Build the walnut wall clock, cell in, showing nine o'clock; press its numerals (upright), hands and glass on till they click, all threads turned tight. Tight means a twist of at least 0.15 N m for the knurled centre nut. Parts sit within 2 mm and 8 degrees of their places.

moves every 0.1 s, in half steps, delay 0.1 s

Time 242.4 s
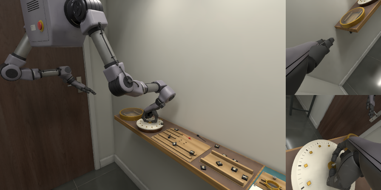C516 R510615477500600500407500537008t515529608i522560609m505544564r488541557l472539551e475542424 L379594546500600500405500468029t556396575i530357596m505347602r480355597l456377585e311534474

R504504499499580498500
R503504497500602500500
R503504497500608500500
R503502495502608499500
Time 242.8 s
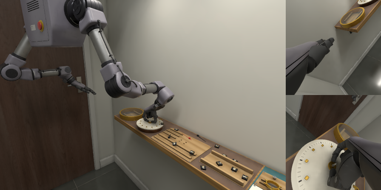C516 R511615477500600499433501574009t514529608i522560609m505545563r488543556l472540550e473540411 L379594546500600500405500468029t556396575i530357596m505347602r480355597l456377585e311533474

R503502495502602499500
R502504493502600499500
R501504496502600499500
R500504494501600497500
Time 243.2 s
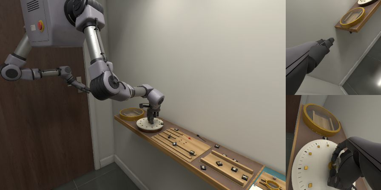C516 R512615477500600499501501600009t514529608i522560610m505545563r488543556l472540550e461538398 L379594546500600500405500468029t556396575i530357596m505347602r480355597l456377585e311534474

R500504494499600498500t504513495i499488493
R499504496499586498500
R499504496499570498500
R497506497499556498500
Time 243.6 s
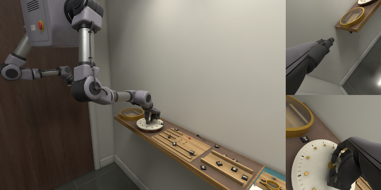C516 R512615476499600500564501577009t514529608i522560610m505545563r488543556l472540550e443542402 L379594546500600500405500468029t556396575i530357596m505347602r480355597l456377585e311534474

R497506497500554500500
R497504497500552500500
R497504497499554498500
R497506497499552498500
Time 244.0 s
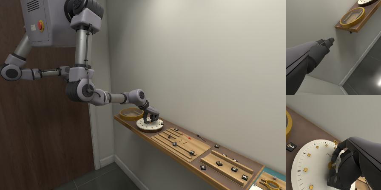C516 R512615475499600500588500547009t515529608i522560610m505545563r488543556l472540550e435545408 L379594546500600500405500468029t556396575i530357596m505347602r480355597l456377585e311534474

R495506497500554500500
R495506497498552501500
R495504497498552501500
R495504497500552500500
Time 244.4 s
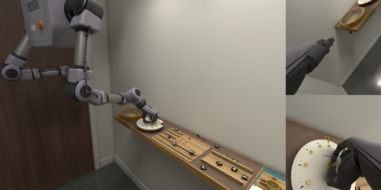C516 R512615475500600500599500512009t514529608i522560610m505545563r488543556l472540550e431547416 L379594546500600500405500468029t556396575i530357596m505347602r480355597l456377585e311534474

R495506497500552500500
R496506499498544501500
R496506499498530501500
R499500498500492500500
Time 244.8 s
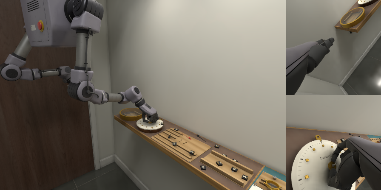C516 R511615475500600500597500476008t513529608i522560610m505545563r488543556l472540550e430548425 L379594546500600500405500468029t556396575i530357596m505347602r480355597l456377585e311534474

R499500498
hold
hold
hold
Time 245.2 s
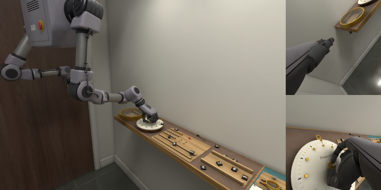C516 R511615475500600500598500482008t515529608i522560610m505545563r488543556l472540550e430548423 L379594546500600500405500468029t556396575i530357596m505347602r480355597l456377585e311534474

Rt503509496i499491495
R500500500500498500500t501503499i500497499
R500500500500488500500t500499500i500501500
R501500502500478500500
R501500502500474500500t500498500i500502500
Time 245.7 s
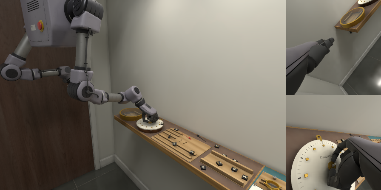C516 R511614475500600500599500485009t515529608i522560610m505545563r488543556l472540550e430548422 L379594546500600500405500468029t556396575i530357596m505347602r480355597l456377585e311534474

R500500500500476500500
R500500500502486499500t500496500i500504500
Rt500496500i500506500m500499504r500498503l500499503
Rt501498500m500499506r500499505l501498505
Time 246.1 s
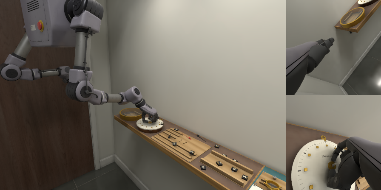C516 R511614475500600501600500501013t515526608i522563610m505545563r488543556l472540550e430547418 L379594546500600500405500468029t556396575i530357596m505347602r480355597l456377585e311534474

Rt501500500m500500506r500499505l501497506
Rt501502500i500497500m500499508r500498508l500499506
R499504498t500505500i499495500
R497506499t500505500i499495500
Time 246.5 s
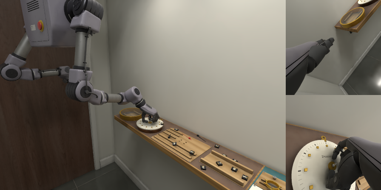C516 R511614475500600501600500501016t515525608i523567610m505544570r489541562l473537557e430547418 L379594546500600500405500468029t556396575i530357596m505347602r480355597l456377585e311534474

Ri500495500l500500501
Rt500497500i499495500
Rt501500499i500497498
Rt501508497i499492495m500500497r500500497l500500498
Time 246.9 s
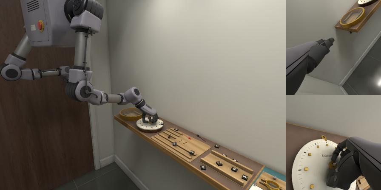C516 R511615475500600501600500501009t515528608i522561610m505543574r489540566l473538559e430547418 L379594546500600500405500468029t556396575i530357596m505347602r480355597l456377585e311533474

Rt502515494i499487491
Rt501512496i499489494m500500497r500500497l500500497
Rt501512495i499488493m500500497r500500497
Rt502514494i499486492m500500497r500500497l500500498
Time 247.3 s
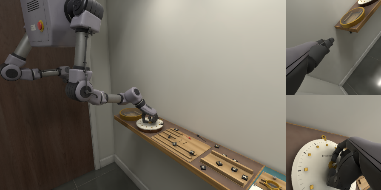C516 R511615475500600501600500501008t516529608i522560609m505543571r489540563l473538557e430547418 L379594546500600500405500468029t556396575i530357596m505347602r480355597l456377585e311534474

Rt502516493i499484490m500500497r500500497l500500498
R500502500t503520490i499480487m500500497r500500497l500500498
R500504500t503521489i498480486m500500497l500501498
Rt503524488i498477485m500500497r500501498l500501498
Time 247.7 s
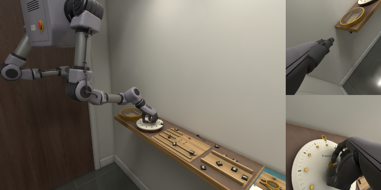C516 R511615475500600501600500501008t515529608i522560609m505543567r489540559l473538554e430547418 L379594546500600500405500468029t556396575i530357596m505347602r480355597l456377585e311534474

R499506498m500500497r500501498l500501498
R499506498498502501500
R497506499498504501500
R497506499500514500500t505524488m500502499r500501499l500501499
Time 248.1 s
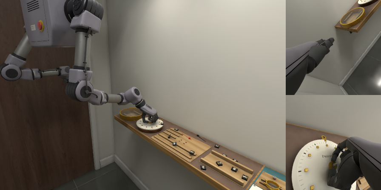C516 R511615475500600501600500500007t514529608i522560609m505543564r488541557l473539552e430547419 L379594546500600500405500468029t556396575i530357596m505347602r480355597l456377585e311533474

R497506497500522500500
R497504497500526500500
R497506497500528500500
R497506497498528501500
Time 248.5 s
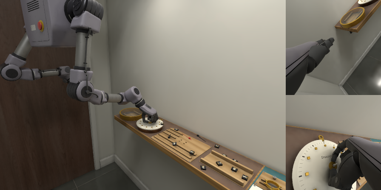C516 R511615475501600501599500487008t512530608i522560610m505545563r488542556l472540551e430548422 L379594546500600500405500468029t556396575i530357596m505347602r480355597l456377585e311534474

R495506497499530503500
R495506497499530503500
R494506496500530500500
R494508496500528500500t509524487r500501500
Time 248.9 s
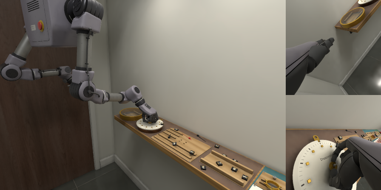C516 R511615475500600501594500465008t511530608i522560610m505545563r488542556l472540551e431549428 L379594546500600500405500468029t556396575i530357596m505347602r480355597l456377585e311534474

R494508496498528501500
R494506496498518501500
hold
hold
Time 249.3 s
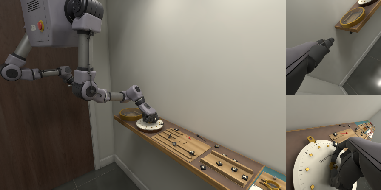C516 R511615475501600501588500452008t510530608i522560610m505545563r488543556l472540551e431549431 L379594546500600500405500468029t556396575i530357596m505347602r480355597l456377585e311534474

Rt511524487
R495508497501504502500
R495508497501512502500
R495506497501520502500
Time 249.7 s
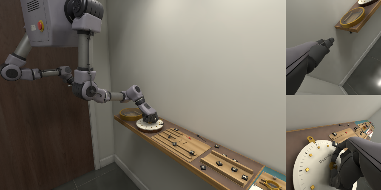C516 R511615475501600501587500451008t510530608i522560610m505545563r488543556l472540551e431549431 L379594546500600500405500468029t556396575i530357596m505347602r480355597l456377585e311534474

R495506497498522501500
R495508497498524501500
R493508498500524500500t512524486
R493506498501522502500
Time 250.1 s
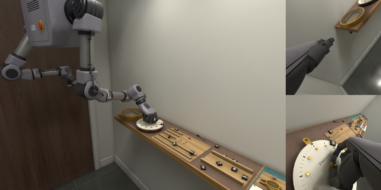C516 R511615475501600501579500438008t510530608i522560610m505545563r488543556l472540551e433549434 L379594546500600500405500468029t556396575i530357596m505347602r480355597l456377585e311534474

R493506498501516502500
hold
hold
R497500499500500500500
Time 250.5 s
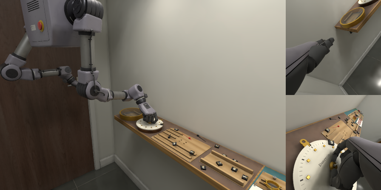C516 R511615475501600501574500432007t510530608i522560610m505545563r488543556l472540551e434549436 L379594546500600500405500468029t556396575i530357596m505347602r480355597l456377585e311534474

hold
Rt513524485
hold
Rt510521489i499480487
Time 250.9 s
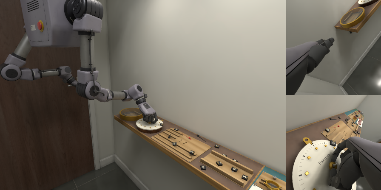C516 R511615475501600501574500433008t513530609i522560610m505545563r488543556l472540551e434549435 L379594546500600500405500468029t556396575i530357596m505347602r480355597l456377585e311534474

R498504501500496500500t503510496i499491495
R498506501498490501500t498500500i500499500
R497506499498486501500t498499500i500501500
R497504499500486500500t498499500
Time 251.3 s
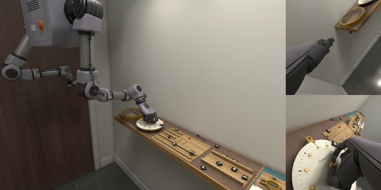C516 R511615475501600500577500436009t513529608i522560610m505545563r488543556l472540551e433549435 L379594546500600500405500468029t556396575i530357596m505347602r480355597l456377585e311533474

R497502499500490500500t499499500i500501500
Rt499497500i500502500
Rt501494500i501507500m500499502r500499502l500499502
Rt502494500i501508499m500498506r500499505l500499504
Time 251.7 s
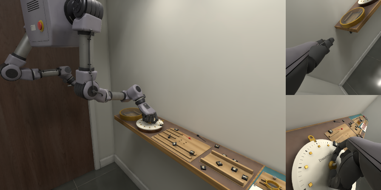C516 R510615475501600500581500441014t512526608i522564610m505545563r488543556l472540552e432549434 L379594546500600500405500468029t556396575i530357596m505347602r480355597l456377585e311534474

Rt504495500i501507499m500498507r500497506l500499504
Rt503498500m500499507r500498506l500499505
Rt502502500i500499500m500500506r500499506l500499505
Rt501505499i500495499m500501503r500500503l500499503
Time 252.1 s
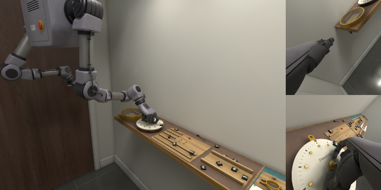C516 R510615475500600500581500441020t516522608i523570609m505543571r489540563l473538557e432549433 L379594546500600500405500468029t556396575i530357596m505347602r480355597l456377585e311534474

Rt501511497i499489496m500501499r500501499l500500499
Rt501517495i499485494m500500497r500500497
Rt499498501i500504502m500500502r500500501l500500501
R500492500t499495501
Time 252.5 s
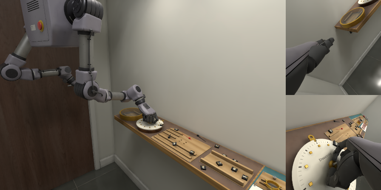C516 R510615475501600500581500441008t516530607i522562607m505544571r489540563l473538557e432549434 L379594546500600500405500468029t556396575i530357596m505347602r480355597l456377585e311534474

R502482499t499493502i501508503
R506468487t499496501i500503501
R516458472t500499501
R533464441i500499500
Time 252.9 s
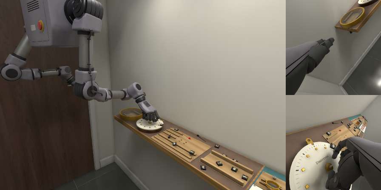C516 R511610473501600500581500441018t515524608i523569610m505544575r489540566l473538559e432549432 L379593546500600500405500468029t556396575i530357596m505347602r480355597l456377585e311534474

R549478412
R557490393500502500500t500501500
R563496389
R561498392499502498500
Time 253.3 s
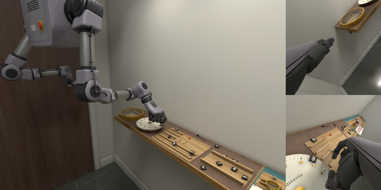C516 R521606455500600501580500440017t515524609i523569610m505544575r489540566l473538559e441547416 L379594546500600500405500468029t556396575i530357596m505347602r480355597l456377585e311533474

R563498389
R560500388497504499500
R562500387
R561498390499504498500
